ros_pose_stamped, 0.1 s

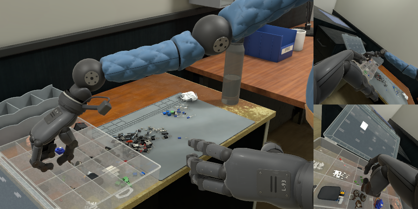R 724 -228 791, 0 0 -100, 97 23 0, 2, tips 17 33 108, 25 58 108, 6 44 73, -13 40 65. L 455 68 966, -20 -92 -33, -98 21 1, 96, tips 17 13 122, 29 -106 123, 6 -107 125, -18 -107 121. Camera 705 476 1266, -27 -86 -43, -95 30 1
right_pose: {position: {x: 0.7245, y: -0.2276, z: 0.7909}, orientation: {x: 0.620, y: 0.784, z: -0.002, w: 0.002}}
right_gripper: {position: 0.0019}
right_thumb: {thumb_x: 0.0169, thumb_y: 0.0327, thumb_z: 0.1080}
right_index: {index_x: 0.0250, index_y: 0.0585, index_z: 0.1084}
right_middle: {middle_x: 0.0056, middle_y: 0.0438, middle_z: 0.0732}
right_ring: {ring_x: -0.0131, ring_y: 0.0403, ring_z: 0.0654}
left_pose: {position: {x: 0.4546, y: 0.0679, z: 0.9664}, orientation: {x: 0.516, y: -0.632, z: 0.360, w: 0.451}}
left_gripper: {position: 0.0960}
left_thumb: {thumb_x: 0.0168, thumb_y: 0.0126, thumb_z: 0.1220}
left_index: {index_x: 0.0291, index_y: -0.1059, index_z: 0.1235}
left_middle: {middle_x: 0.0056, middle_y: -0.1069, middle_z: 0.1246}
left_ring: {ring_x: -0.0180, ring_y: -0.1070, ring_z: 0.1210}

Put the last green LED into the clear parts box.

right_pose: {position: {x: 0.7246, y: -0.2278, z: 0.7935}, orientation: {x: 0.622, y: 0.783, z: -0.001, w: 0.003}}
right_gripper: {position: 0.0033}
right_thumb: {thumb_x: 0.0170, thumb_y: 0.0328, thumb_z: 0.1080}
right_index: {index_x: 0.0250, index_y: 0.0614, index_z: 0.1094}
right_ring: {ring_x: -0.0133, ring_y: 0.0402, ring_z: 0.0649}
left_pose: {position: {x: 0.4548, y: 0.0678, z: 0.9663}, orientation: {x: 0.516, y: -0.633, z: 0.360, w: 0.451}}
